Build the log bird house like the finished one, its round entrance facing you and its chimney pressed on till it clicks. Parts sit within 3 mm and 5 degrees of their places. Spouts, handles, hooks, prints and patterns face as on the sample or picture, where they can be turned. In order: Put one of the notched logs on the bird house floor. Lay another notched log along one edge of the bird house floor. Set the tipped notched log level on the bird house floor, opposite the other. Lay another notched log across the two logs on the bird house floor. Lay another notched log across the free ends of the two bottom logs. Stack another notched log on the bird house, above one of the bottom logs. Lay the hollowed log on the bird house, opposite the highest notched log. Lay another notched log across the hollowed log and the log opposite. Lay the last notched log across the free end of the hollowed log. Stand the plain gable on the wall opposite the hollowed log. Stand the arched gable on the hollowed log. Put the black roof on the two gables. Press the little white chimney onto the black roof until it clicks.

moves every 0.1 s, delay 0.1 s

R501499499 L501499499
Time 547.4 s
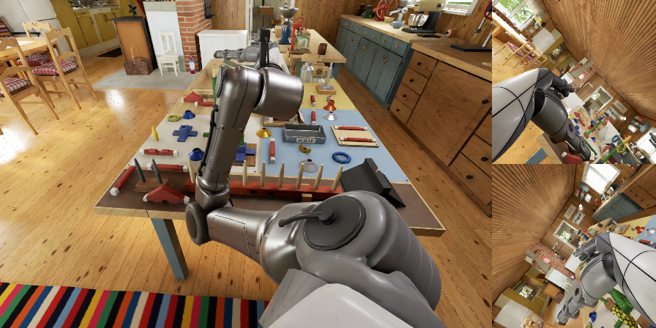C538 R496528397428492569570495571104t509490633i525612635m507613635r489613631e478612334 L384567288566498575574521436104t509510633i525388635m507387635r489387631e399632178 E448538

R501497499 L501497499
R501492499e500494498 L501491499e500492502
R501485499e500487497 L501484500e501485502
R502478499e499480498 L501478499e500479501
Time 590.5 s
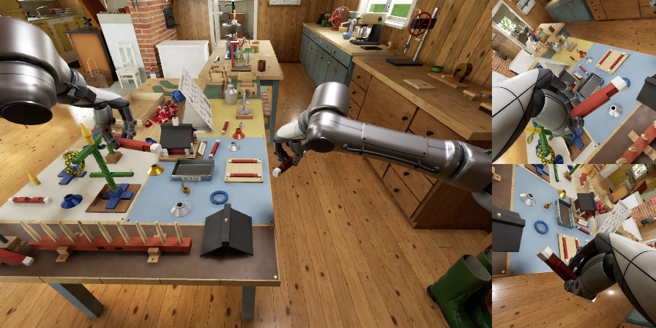C538 R533601381523596514425509566013t516537634i526566635m506565635r489546560e614563311 L425571361491600501473498404018t516465634i526431635m507431635r489454560e362507270 E500538

Rt501520493 Lt502478493 B499457500
Rt501520493i498489496 Lt502478493 B499463500
Rt501520493 Lt502478493 B499471500
Rt501520493 Lt502478492 B499479500
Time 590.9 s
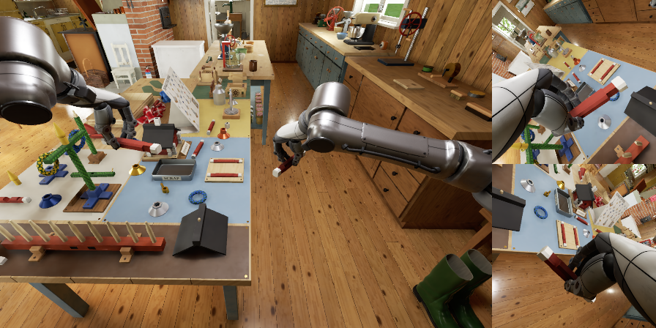C538 R533601381523596514425508566013t516537634i526566635m506565635r489546560e614563311 L425571361490600501473498404018t516465634i526431635m507431635r489454560e362507270 E500538

Rt501520493 Lt502478492 B500487500
Rt501520493 Lt502478492 B500494500
Rt501520493 Lt502479492i497512496 B500497503
Rt501520493 Lt502479492 B500493509
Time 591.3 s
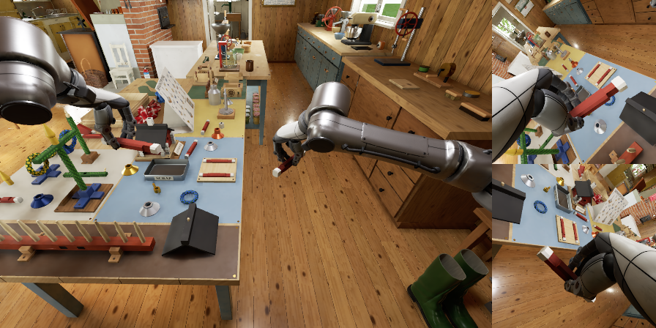C538 R533601381523596514425508566013t516537634i526566635m506565635r489546560e614563311 L425571361490600501473498404018t516465634i526431635m507431635r489454560e362507270 E500538

Rt501520493 Lt502479493 B500488517
Rt501520493 Lt502478493 B500482524
Rt501520493 Lt502478493 B501477530
Rt501520493 Lt502478493i499511497 B501472535
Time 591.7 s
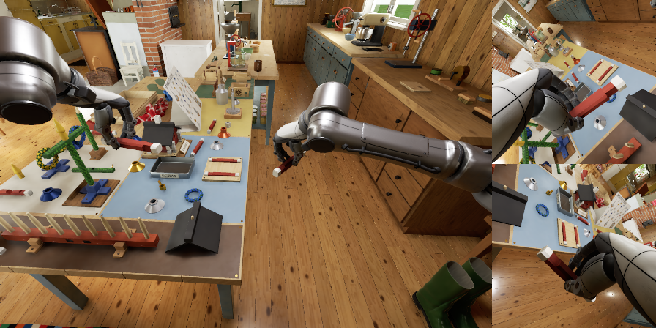C538 R534601381524596514425509566013t516537634i526566635m506565635r489546560e615563311 L425571361491600501473498404018t516465634i525431635m507431635r489454560e363507270 E500538

Rt501520493 Lt502478493 B501468541
Rt501520493 Lt502478493 B501463548
Rt501520493 Lt502478493 B502459554
Rt501520493 Lt502478492 B503456558
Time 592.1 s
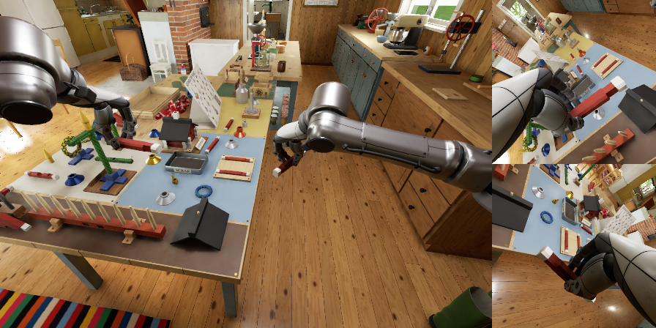C538 R534601381524596514425509566013t516537634i526566635m506565635r489546560e615563311 L425571361491600501473498404018t516465635i525431635m507431635r489454560e363507270 E500538

Rt501520493 Lt502478492 B503452563
Rt501520493 Lt501478492 B503449567
Rt501520493 Lt501479492 B503445571
Rt501520493 Lt501479492 B504443575
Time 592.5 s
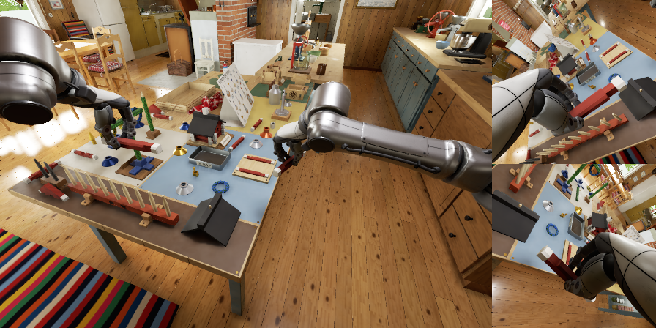C538 R533601381524596514425509566013t516537634i526566635m506565635r489546560e615563311 L425571361491600501473498404018t516465634i525431636m507431635r489454560e363507271 E500538

Rt501520493 Lt501479492 B504441578
Rt501520493 Lt501479493 B504439579
Rt501520493 Lt501479493 B505437581
Rt500520493 Lt501479493 B505437583
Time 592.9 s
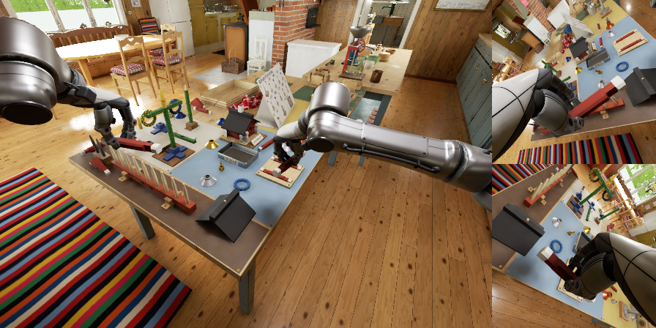C538 R533601381524596514425509566013t516537634i526566635m506565635r489546560e615563312 L425571362491600501473498404018t516465634i525431635m507431635r489454560e363507271 E500538

Rt500520493 Lt501479493 B505437583
Rt500520493 Lt501479493 B505436583
Rt500520493 Lt501479493 B505436583
Rt500520493 Lt501479493 B504438581
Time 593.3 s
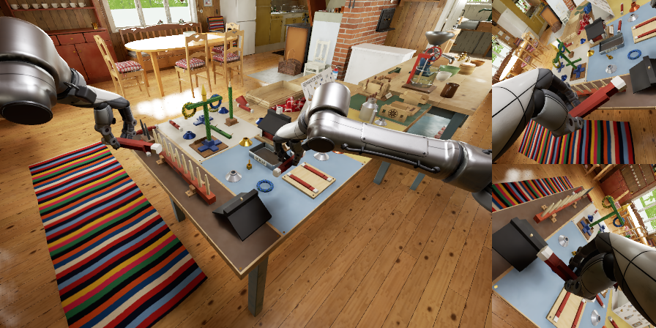C538 R533601381524596514425509566013t516537634i526566635m506565635r489546560e615563312 L425571362491600501473498404018t516465634i525431635m507431635r489454560e363507271 E500538

Rt500520493 Lt501479493 B504439580
Rt500520493 Lt501479493 B504441578
Rt500520493 Lt501479493 B504443575
Rt500520493 Lt501479493 B504445572
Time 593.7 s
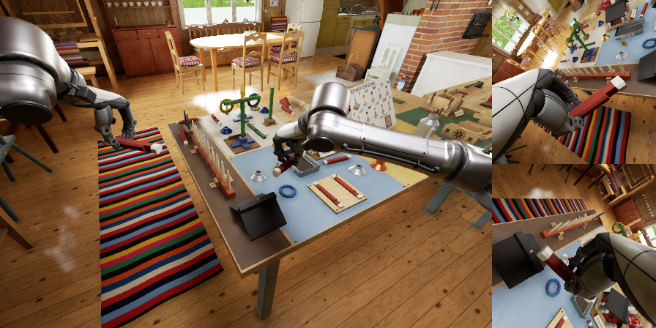C538 R533601381524596514425509566013t516537634i526566635m506565635r489546560e614563312 L425571362491600501473498404018t516465634i525431635m507431635r489454560e362507271 E500538

Rt500520493 Lt501479493 B504448569
Rt500520493 Lt501479493 B503451565
Rt500520493 Lt500479493 B502454560
Rt500520493 Lt500479493 B502458554
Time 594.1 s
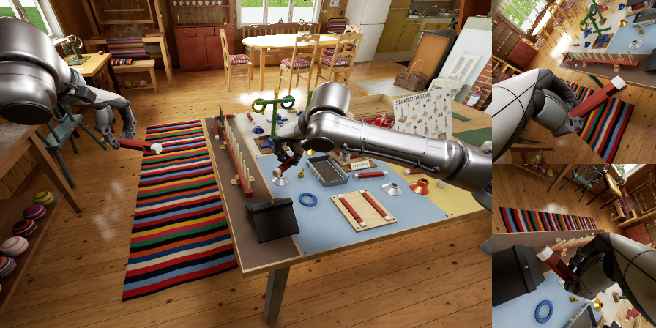C538 R533601381524596514425509566013t516537634i526566635m506565635r489546560e614563311 L425571361491600501473498404018t516465634i525431635m507431635r489454560e362507271 E500538

Rt500520493 Lt500479493 B502462549
Rt500520493 Lt500479493 B502466544
Rt500520493 Lt500479493 B501471538
Rt500520493 Lt500479493 B500476531
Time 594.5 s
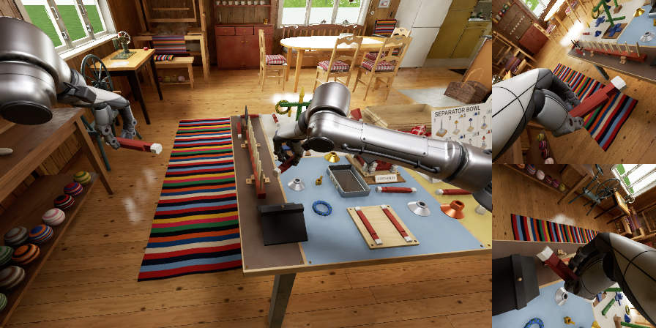C538 R533601381524596514425509566013t516537634i526566635m506565635r489546560e614563311 L425571361491600501473498404018t516465634i525431635m507431635r489454560e362507271 E500538

Rt500520493 Lt500479493 B500481525
Rt500520493 Lt500479493 B501486519
Rt500520493 Lt500479493 B500491512
Rt500520493 Lt500479493
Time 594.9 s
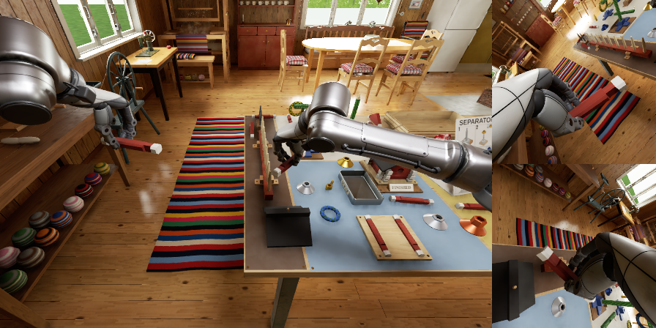C538 R533601381524596514425509566013t516537634i526566635m506565635r489546560e614563312 L425571361491600501473499404018t516465634i525431635m507431635r489454560e362507271 E500538

Rt500520493 Lt500479493 B500496500
Rt500520493 Lt500479493 B501489500
Rt500520493 Lt500479493 B502479500
Rt500520493 Lt500479493 B502470500
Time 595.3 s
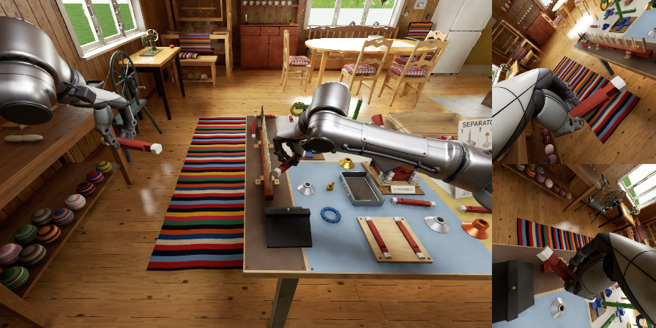C538 R534601381524596514425509566013t516537634i526566635m506565635r489546560e616563311 L425571361491600501473499404018t516465634i525431635m507431635r489454560e364507271 E500538

Rt500520493 Lt500479493 B502462500
Rt500520493 Lt500479493 B503455500
Rt500520493 Lt500479493 B504449500
Rt500520493 Lt500479493 B504444500
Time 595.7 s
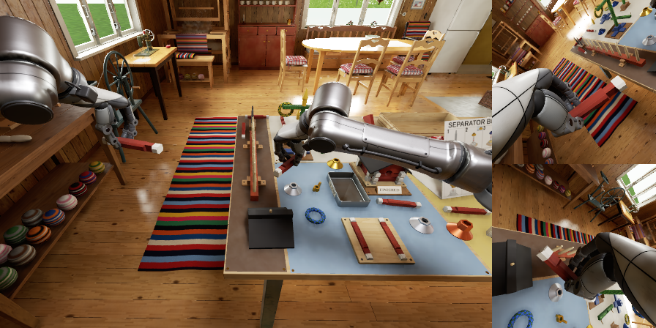C538 R534601381524596514426509566013t516537634i526566635m506565635r489546560e615563311 L426571361491600501473498404018t516465634i525431635m507431635r489454560e363507271 E500538

Rt500520493 Lt499479493 B504439500
Rt500520493 Lt499479493 B504435500
Rt500520493 Lt499479493 B504433500
Rt500520493 Lt499479493 B504431500
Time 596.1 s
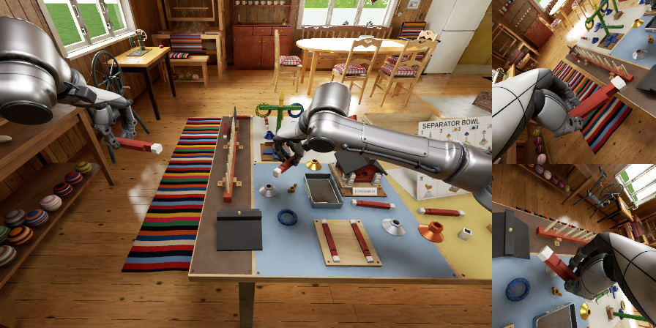C538 R534601381524596514425509566013t516537634i526566635m506565635r489546560e615563311 L425571361491600501473498404018t516465634i525431635m507431635r489454560e363507270 E500538

Rt500520493 Lt499479493 B505431500
Rt500520493 Lt499479493 B505433500
Rt500520493 Lt499479493 B504436500
Rt500520493 Lt499479493 B504440500
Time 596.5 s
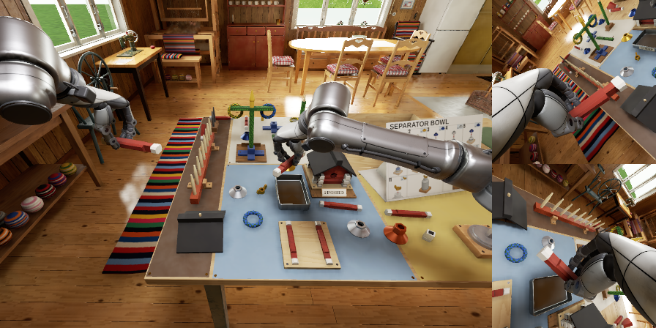C538 R533601381523596514425509566013t516537634i526566635m506565635r489546560e614563311 L425571361491600501473498404018t516465634i525431635m507431635r489454560e362507270 E500538

Rt500520493 Lt499479493 B504444500
Rt500520493 Lt499479493 B503449500
Rt500520493 Lt499479493 B503456500
Rt500520493 Lt499479493 B502464500
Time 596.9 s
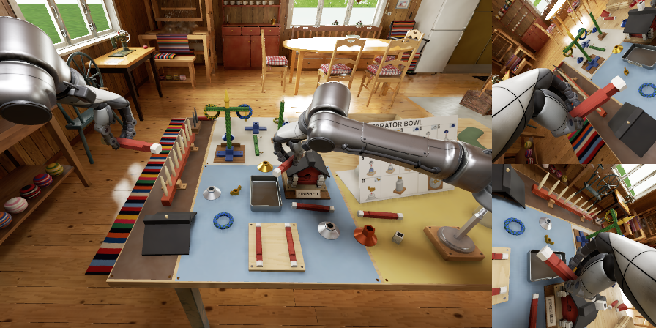C538 R533601381523596514425508566013t516537634i526566635m506565635r489546560e614563311 L425571361490600501473498404018t516465634i525431635m507431635r489454560e362507270 E500538

Rt500520493 Lt499479493 B502472500
Rt500520493 Lt499479493 B501480500
Rt500520493 Lt499479493 B501489500
Rt500520493 Lt499479493
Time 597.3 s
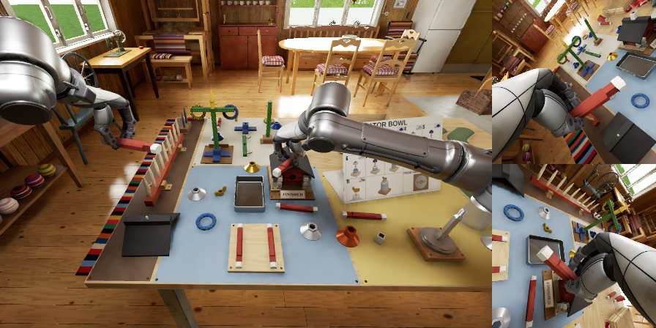C538 R533601381523596514425508566013t516537634i526566635m506565635r489546560e614563311 L425571361490600501473498404018t516465634i525431635m507431635r489454560e362507270 E500538

Rt500520492i497489496m500490495 Lt499479493
Rt500520492 Lt499479493
Rt500520493 Lt499479493
Rt499520493m500491496 Lt498479493
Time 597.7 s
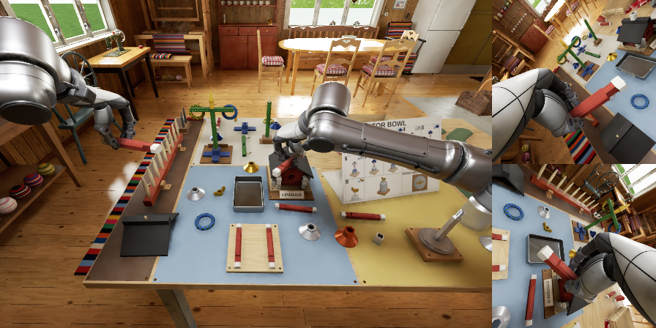C538 R533601381524596514425509566013t516537634i525566635m506565635r489546560e615563311 L425571361491600501473498404018t516465634i525431635m507431635r489454560e363507270 E500538

Rt499520493 Lt498479493
Rt499520493 Lt498479493
Rt499520493 Lt498479493
Rt499520493 Lt498479493
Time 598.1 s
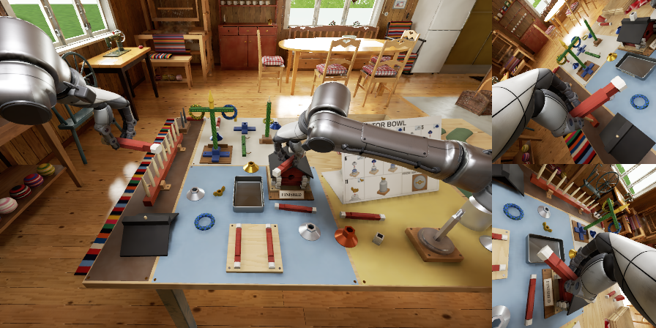C538 R533601381524596514425509566013t516536634i524566635m507565635r489546560e614563311 L425571361491600501473498404018t516465634i525431635m507431635r489454560e362507270 E500538

Rt499520493 Lt498479493
R499502497500502500500t499520493 Lt498479493
R495508494501505500500t499520493 Lt498479493
R490515491501509500500t499520493i499490497 Lt498479493
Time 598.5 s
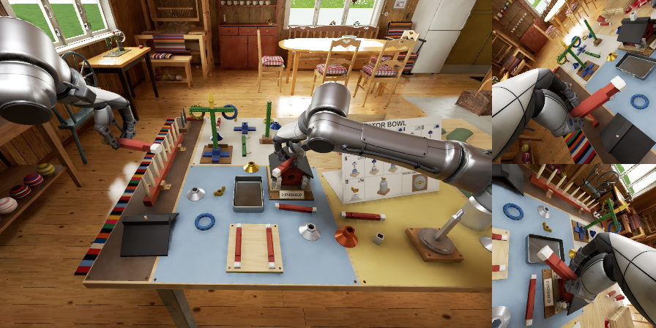C538 R533601381524596514426509567013t516536634i524566635m507565635r489546560e614564311 L425571361491600501473498404018t516465634i525431635m507431635r489454560e363507270 E500538

R485522487501513500500t499520493 Lt498479493
R482527484502516500500t499520493 Lt498479493
R481529483502517500500t499520493 Lt498479493
R481529483502517500500t499520493 Lt498479493
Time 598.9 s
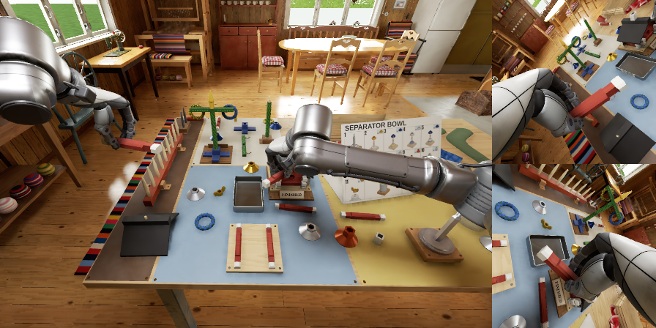C538 R527611376526596511440507580013t516536634i525566635m507565635r489546560e609572313 L425571361491600501473498404018t516465634i525431635m507431635r489454560e363507270 E500538

R481530483502517500500t499520493 Lt498479493
R481530483502518500500t499520493 Lt498479493
R481529484502518500500t499520493 Lt498479493
R481530483502517500500t499520493 Lt498479493
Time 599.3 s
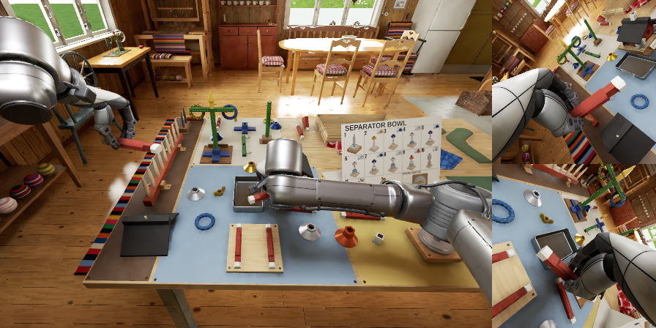C538 R519624369528596506463505593013t516536634i525566635m507565635r489546560e599584315 L425571361491600501473498404018t516465634i525431635m507431635r489454560e363507270 E500538

R481529483502517500500t499520493e469525501 Lt498479493
R483530484502516500500t499520493e470524499 Lt497479493
R484532486502514500500t498520493e472525496 Lt497479493
R489532489501511500500t498520493e478523494 Lt497479493
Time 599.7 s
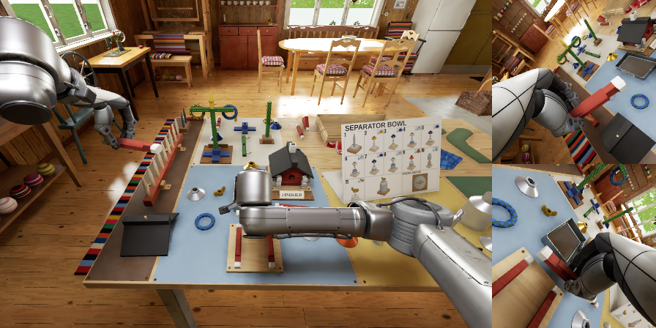C538 R510637362528596501489502599013t516536634i525566635m507565635r489546560e586596316 L425571361491600501473498404018t516465634i525431635m507431635r489454560e363507271 E500538

R495525494500506500500t498520493e488515494 Lt497479493
R499516497t498520493e496508496 Lt497479493
R501507498t498520493 Lt497479493
Rt498520493 Lt497479493
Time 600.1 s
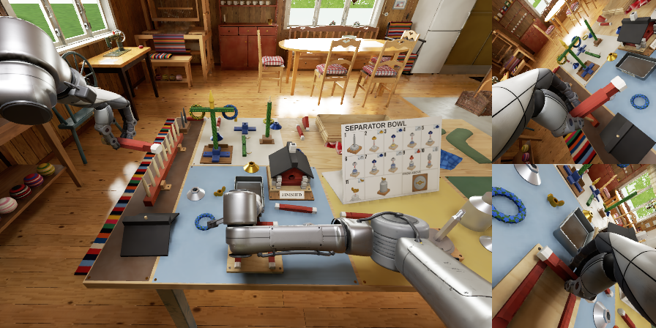C538 R507649359529596499500501600013t516536634i525566635m507565635r489546560e580604313 L425571361491600501473498404018t516465634i525431635m507431635r489454560e363507271 E500538

Rt498520493 Lt497479493
Rt498520493 Lt497479493
Rt498520493 Lt497479493
Rt498520493 Lt497480493
R501499500t498520493 Lt497480493
Rt498520493 Lt497479493
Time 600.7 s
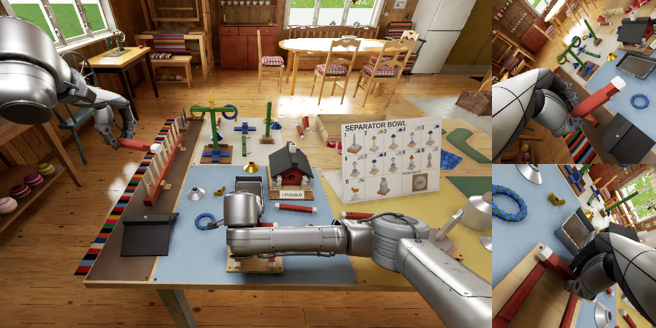C538 R507649359528596499499501600013t516536634i525566635m507565635r489546560e580604313 L425571361491600501473498404018t516466634i525431635m507431635r489454560e363507271 E500538

Rt498520493 Lt497479493
Rt498520493 Lt497479493
Rt498520493 Lt497480493
Rt498520493 Lt497480493
R501500499500500501500t498520493 Lt497480493
R501502499500499503500t498520493 Lt497480493
R501505499t498520493 Lt497479493
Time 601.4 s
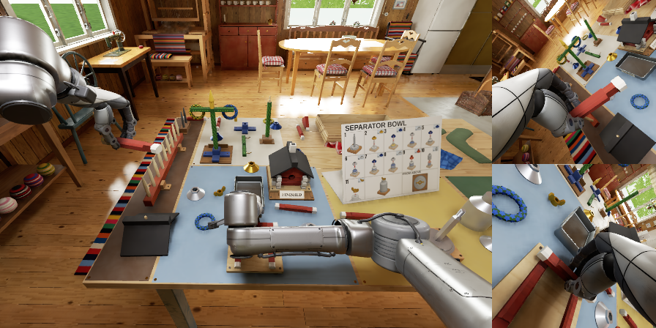C538 R507650359527596499499501600013t516536634i525566635m507565635r489546560e580604313 L425571361491600501473498404018t516466634i525431635m507431635r489454560e363507271 E500538

R501507499t498520493 Lt496479493
R501507499500500501500t498520493 Lt496479493
R500507499t498520493 Lt496480493
R501504499t498520493 Lt496480493
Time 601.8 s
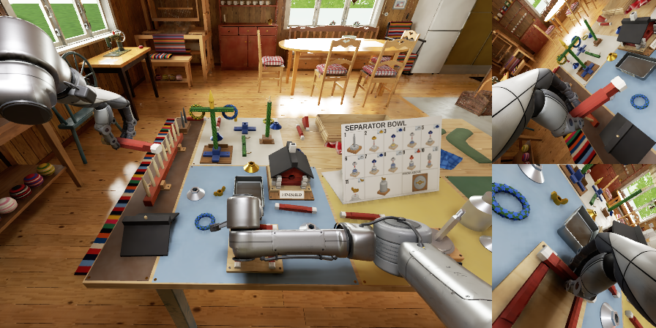C538 R507653359525597499498502600013t516536634i525566635m507565635r489546560e581605312 L425571361491600501473498404018t516466634i525431635m507431635r489454560e363507271 E500538

Rt498520493 Lt496480493
Rt498520493 Lt496479493
Rt498520493 Lt496479493
Rt498516495i499492497m500493497 L502499499t496479493
Rt499506498i500497499m500497499 L508500499503502501500t496480493
R501498499t500499500i500501500m499500500 L515502500505505501500t496480493
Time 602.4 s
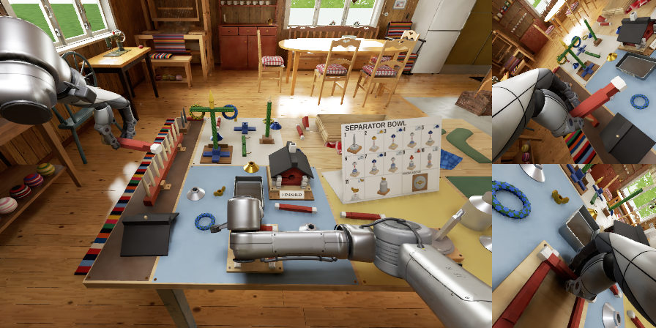C538 R507654359525597499498501600013t516536634i525566635m507565635r489546560e581606311 L425571361491600501473498404018t516466634i525431635m507431635r489454560e363507271 E500538

R501489499m500501500 L524505502508508502500t496480493
R501477499500500501500i500501500 L530506503511510502500t496479493
R504465500499502505500t500500499i500501500m500501500e506487506 L534508502513511502500t496479493
R507459501498505509500t500498500i500503500m500502500e512486505 L535508502513512502500t496479493
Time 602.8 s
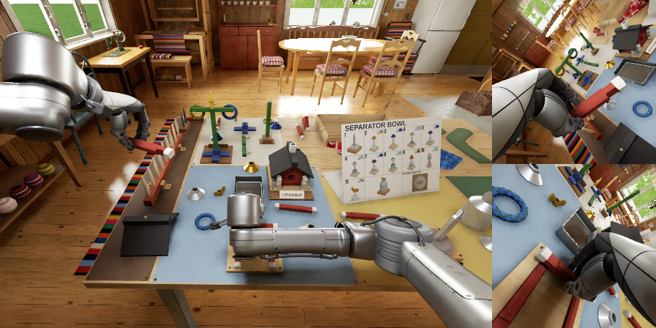C538 R507649359525597499498501600017t516534634i525567635m507567635r489546560e581605312 L434573363489598514462509408018t516466634i525431635m507431635r489454560e364509275 E500538

R510463502498507512500t499495500i500505500m500505500r500499503 L536508502513512503500t496480493
R512472503497508515500t499495500r500499506 L535508503513512502500t496480493
R512477503497508516500i500502500r500499506 L535509503513512502500t496480493
R512478502497508516500t500499500r500499506 L535509503513512502500t496479493e509518525
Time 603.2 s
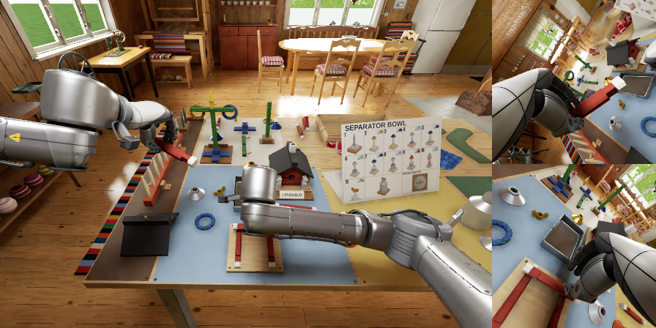C538 R510634360506600495507505600025t515530634i525572635m507571635r489545563e588601312 L449577366489593535446524419018t516466634i525431635m507431635r489454560e366514284 E500538

R512478502497508516500r500499505 L534509503513512502500t496479493e510519525
R512478502498509515500r500499504 L534509503513512502500t495479493e511522526
R511479502498509515500 L534509503513512502500t495480493e510524525
R512479502497508516500 L534509503513512502500t495480493e513526525
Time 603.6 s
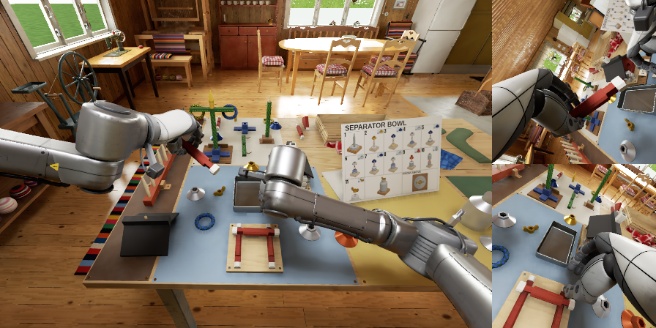C538 R513624361481598491518512598027t515529634i525572635m507572635r489544570e595603307 L465580368494584554432536436018t516466634i525431635m507431635r489454560e370522294 E500538

R512479502497508516500 L533509504513512502500t495480493e513526523
R511478502498508516500 L533509504513512502500t495479493e514527522
R511479502497508516500 L533509504513512502500t495479493e514528521
R511480501497508516500 L533509504513512502500t495479493e516528520
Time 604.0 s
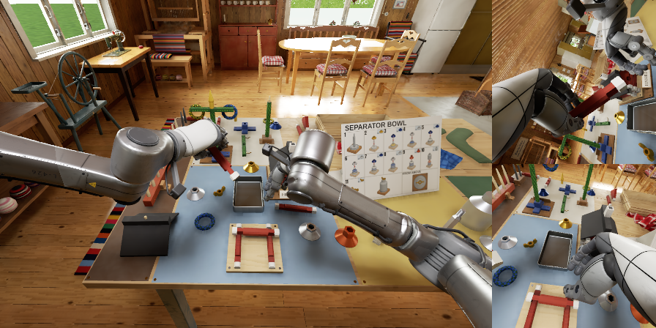C538 R517615362457590492526521594027t515529634i525572635m507572635r489544571e601606303 L479584371502572569421544457018t516466634i525432635m507432635r489454560e376533304 E500538

R511479501498508516500r500500501 L532509504513511503500t495479493e517527519
R511480501498509516500 L529508503512511502500t495479493e515526515
R510480501497509516500 L522506502509509501500t495480493
R509480501497508516500 L514504501506506501500t495480493
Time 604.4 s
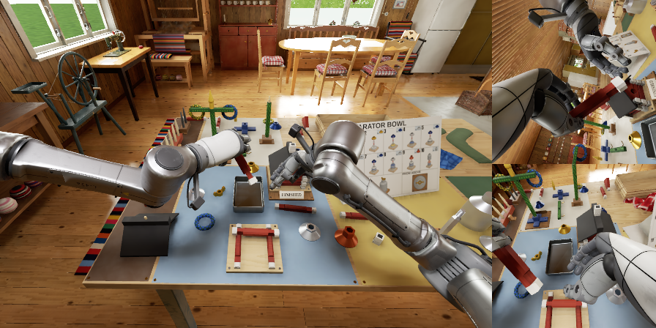C538 R521605364435576496531532589027t515529634i525572635m507572635r489544571e604610297 L494588373512558581414546480018t516466634i525432635m507432635r489454560e383544312 E500538

R509479501497508515500 L507501500t495479493
R510479501498508515500 L502500499501501500500t495479493
R510480501498508516500 Lt495480493
R507481501497508516500t500498500i501502500m500502500 Lt495480493
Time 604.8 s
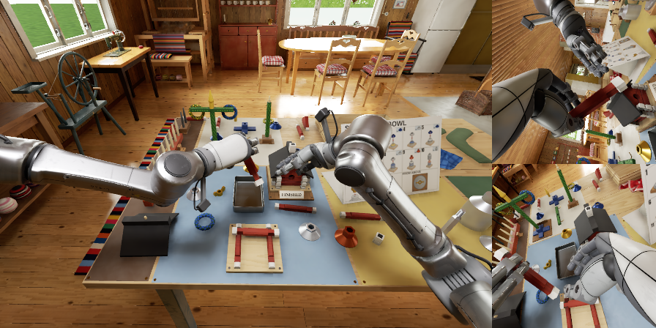C538 R525596365419559502533543584027t515529634i525572635m507572635r489544572e605613293 L498589374516553583412546487018t516466634i525432635m507432635r489454560e385547314 E500538

R495488502497507514500 Lt495480493
R481496503498506511500i500501500 Lt495480493
R476502503499504507500 Lt495479493
R479505501 Lt495479493
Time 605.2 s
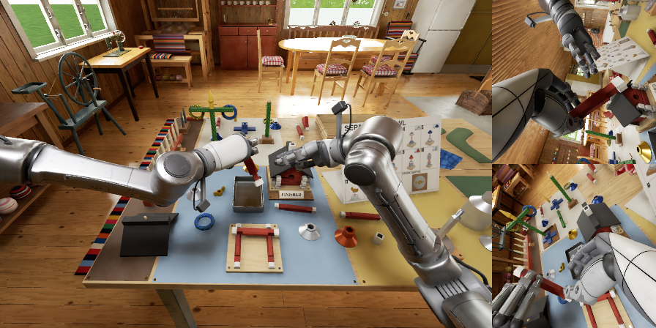C538 R522590367409540509532554578030t515527634i526574635m507574635r489544572e600619292 L498589374516553583412546488018t516466634i525432635m507432635r489454560e385547314 E500538

R488504500 Lt495479493
R496501499501500500500 Lt495479493
Lt495479493
Lt495479493
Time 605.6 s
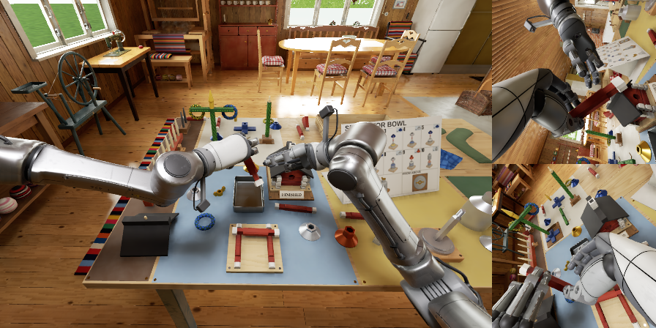C538 R517592367408538510531554578030t515527634i525573635m507574635r489544572e596621292 L498589374516553583412546488018t516466634i525432635m507432635r489454560e385547314 E500538

Lt495479493
R495502500 Lt495479493
R489504501501499499500 Lt495479493
R485505501 Lt495479493
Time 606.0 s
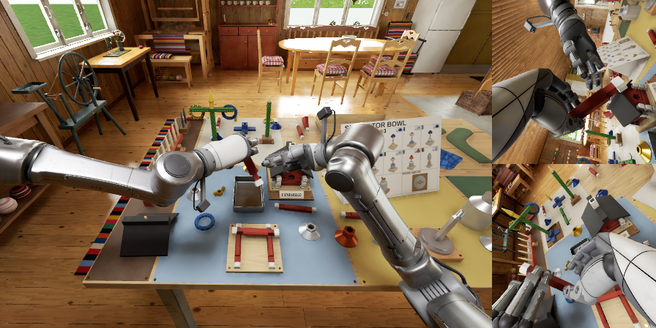C538 R515592368408538510531554578030t515527634i525573635m507574635r489544572e595621292 L498589374516553583412546488018t516466634i525432635m507432635r489454560e385547314 E500538

R485506501501499499500 Lt495479493
R486505500 Lt495479493
R488504500 Lt495479493
R489503500 Lt495479493
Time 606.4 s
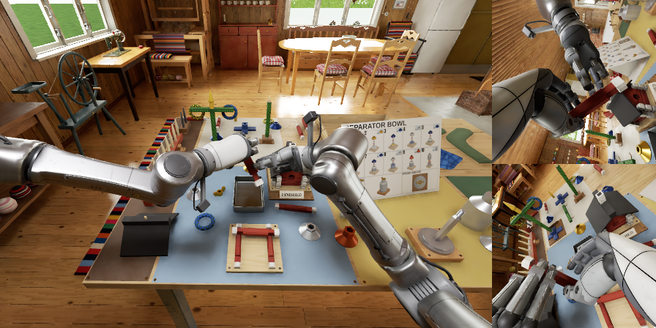C538 R509595368409539510531553579030t515527634i525573635m507574635r489544572e591622293 L498589374516553583412546488018t516466634i525432635m507432635r489454560e385547314 E500538

R490503500 Lt495479493
R494502499 Lt495479493
Lt495479493
Lt495479493
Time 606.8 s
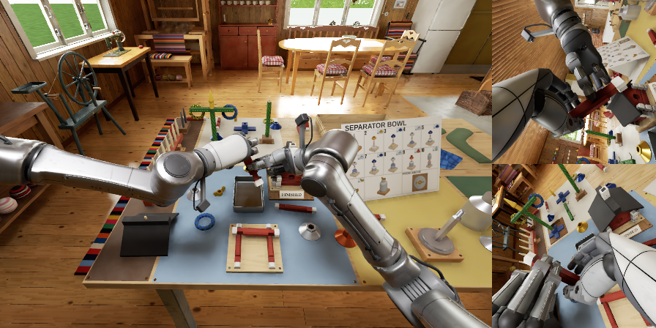C538 R505597369409539510531553579030t515527634i525573635m507574635r489544572e588623294 L498589374516553583412546488018t516466634i525432635m507432635r489454560e385547314 E500538

Rt500501500m500499500 Lt495479493
Rt501505500i500496500m500495500 Lt495479493
Lt495479493
Rt501504500i500496500m500495500 Lt495479493
Rt501503500i500496500m500495500 Lt495479493
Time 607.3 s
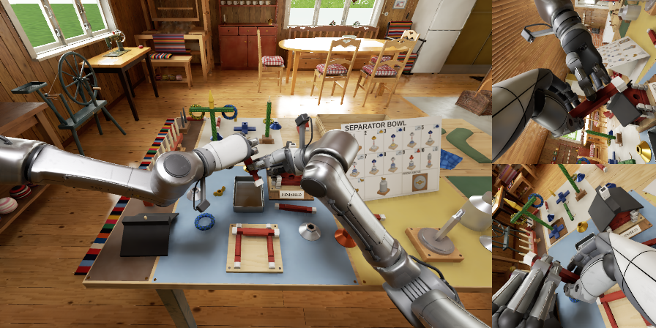C538 R505597369409539510531553579022t515532634i525570635m507569635r489544572e588623294 L498589374516553583412546488018t516466634i525432635m507432635r489454560e385547314 E500538

Rt500503500i500496500m500495500 Lt495479493
Rt500503500i500496500m500495500 Lt495479493
Rt500499500i500496500m500499500 Lt495479493
Rt500502500i500499500m500498499 Lt495479493i499510497
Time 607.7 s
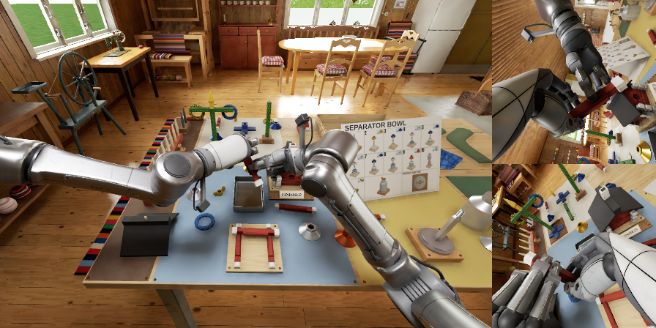C538 R505597369409539510531553579016t516533634i525566635m507565636r489544572e588623294 L498589374516553583412546488018t516466634i525432635m507432635r489454560e385547314 E500538

Rt501511497i499496498m499495497r500500498 Lt495479493
Rt502519494i499493497m499491496r500500497 Lt495479493
Rt502521493i499491497m499490496r500500497 Lt495479493
Rt502520493m499490496r500500497 Lt495479493
Rt502520493r500500497 Lt495479493
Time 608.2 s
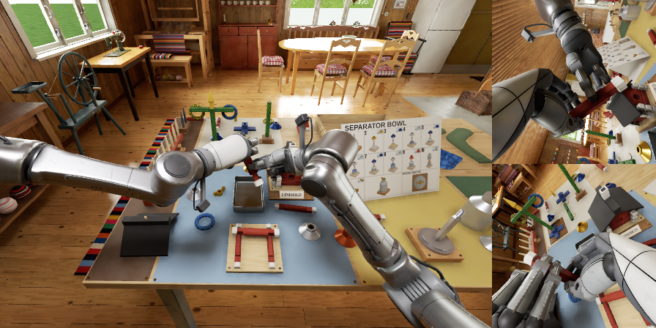C538 R505597369408539510531553579013t516535634i526565635m506564635r489544568e588623294 L498589374517553583412547488018t516466634i526432635m507432635r489454560e385547314 E500538

Rt502520493i498491497r500500497 Lt495479493
Rt501520493r500500497 Lt495479493
Rt501520493r500501497 Lt495479493
Rt501520493r500501497 Lt495483495i499508498m500509497
Rt501520493r500501497 Lt498494498i500503499m500503499
Rt501520493 Lt500501500i500499500m499500500
Rt501520493r500501498 Lm500499500
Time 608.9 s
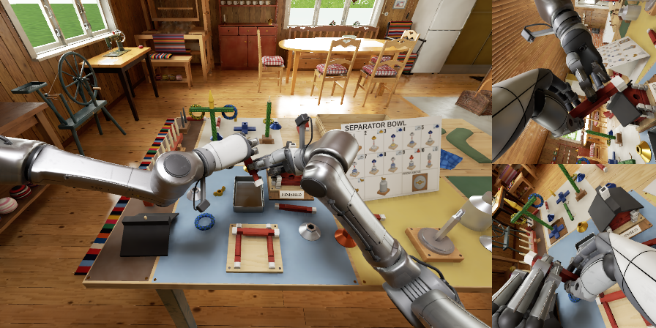C538 R505597369408539510531553579013t516535634i525565635m506564635r489545562e588623294 L498589374517553583412547488020t516467634i526431636m507431636r489454560e385547314 E500538

Rt501520493 Li500499500
Rt501520493r500501499 Lt500500499i500499500m500499500
Rt501520493 Lt500502500i500497500m500497500
Rt501520493 Lt499507500i500494500m500493500r500501503
Rt500520493 Li500495500m500495500r500501506
Rt500520493m500490496 Lt499504500i500498500m500498500r500501506
